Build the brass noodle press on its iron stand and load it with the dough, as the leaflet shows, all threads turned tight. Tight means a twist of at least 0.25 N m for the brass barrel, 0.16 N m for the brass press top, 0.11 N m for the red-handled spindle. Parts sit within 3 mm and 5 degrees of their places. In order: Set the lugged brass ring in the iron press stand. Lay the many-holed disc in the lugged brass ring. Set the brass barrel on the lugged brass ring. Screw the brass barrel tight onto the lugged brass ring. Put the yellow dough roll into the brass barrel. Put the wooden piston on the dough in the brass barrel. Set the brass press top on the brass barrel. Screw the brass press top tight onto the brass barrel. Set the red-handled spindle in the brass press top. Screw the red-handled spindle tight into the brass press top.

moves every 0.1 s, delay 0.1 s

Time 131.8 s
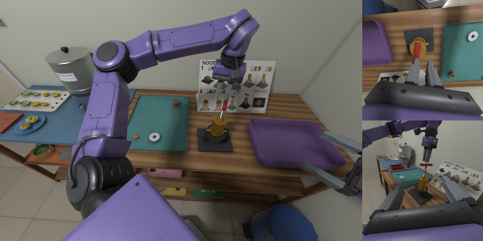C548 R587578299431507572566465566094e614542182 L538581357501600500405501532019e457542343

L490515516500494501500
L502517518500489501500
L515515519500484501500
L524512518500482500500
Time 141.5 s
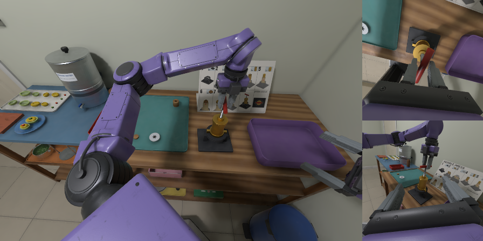C548 R587578299431507572566465566094e615542182 L544591355500600501600500497029e463557348

L500500500500571500500
L500500500500572500493
L499500500500572500500
L499500501500572500494
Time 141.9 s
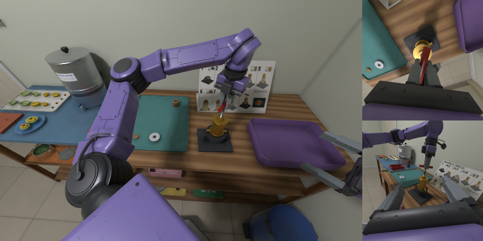C548 R587578299431507572566465566094e615542182 L544591355500600500573500431016e462554348

L499500501500572500500e498493498
L499500501501569500494
L500500501501551500500
L500500501501531500500
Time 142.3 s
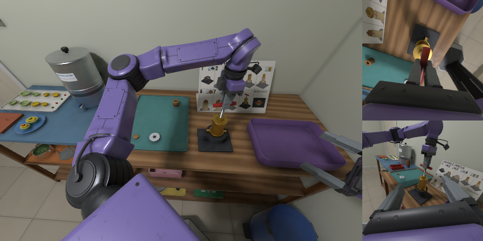C548 R587578299431507572566465566094e615542182 L544591355501600500515500401015e461551347

L500500501501514500504
L500500500500508500504
hold
L500500500500504500504
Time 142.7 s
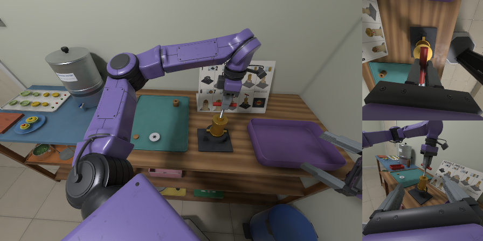C548 R587578299431507572566465566094e615542182 L544591355500600500482500402018e461551347

hold
hold
L500500501500503500532
hold
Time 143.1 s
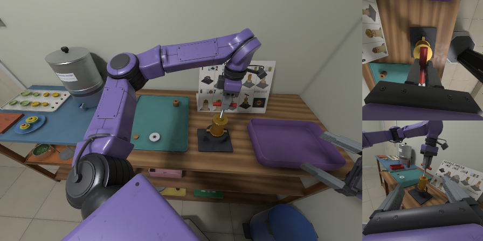C548 R587578299431507572566465566094e615542182 L544591355501600500481500402018e461551347

hold
hold
hold
hold
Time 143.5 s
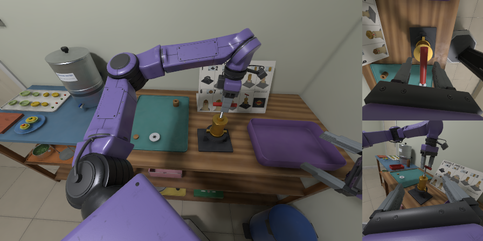C548 R587578299431507572566465566094e615542182 L544591355501600500479500402050e461551347

L499489499
L499478499500499500500
L496464496502494497500
L492457492503488493500
L486462486506480487500
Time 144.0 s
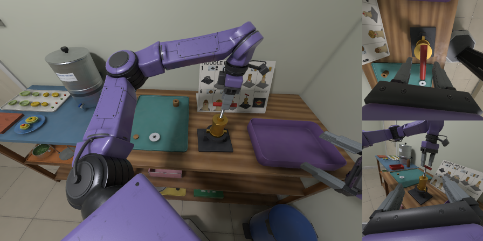C548 R587578299431507572566465566094e615542182 L543586354501600500480501402050e461548346

L481472481507474482500
L477482479509469478500
L476486478509467477500e453521500
L476488479509467478500
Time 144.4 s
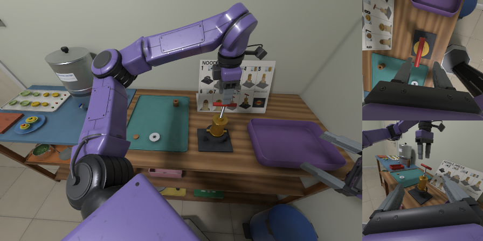C548 R587578299431507572566465566094e615542182 L539576350516598510505509401050e450549345

L478489480508469479500
L482491484506475483500
L486494488504481487500
L492496493
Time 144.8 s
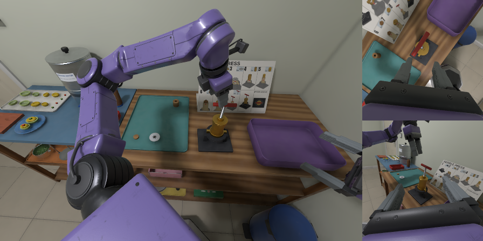C548 R587578299431507572566465566094e615542182 L532572344532591527539513409050e438554344

hold
hold
L499500500500499500500
L499500500
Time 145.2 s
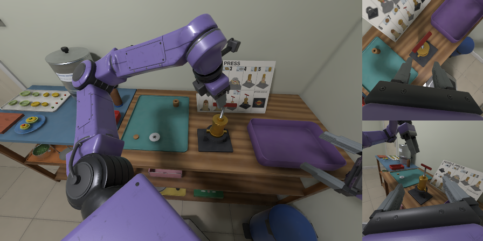C548 R587578299431507572566465566094e615542182 L530571342535588532549512413050e435555344

hold
hold
hold
hold
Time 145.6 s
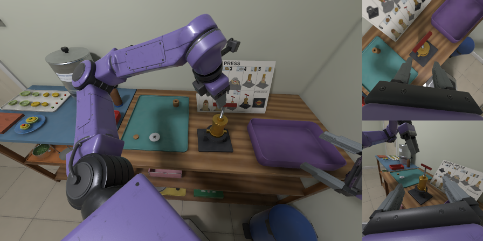C548 R587578299431507572566465566094e615542182 L530571342535588532549512414050e435555344

hold
hold
hold
hold
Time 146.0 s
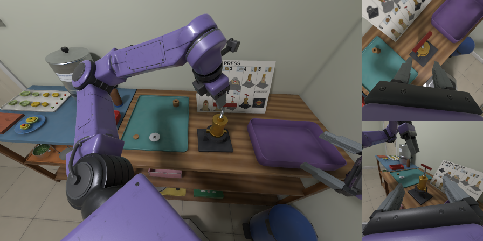C548 R587578299431507572566465566094e615542182 L529571342535588532549512414050e435555344

hold
hold
hold
hold
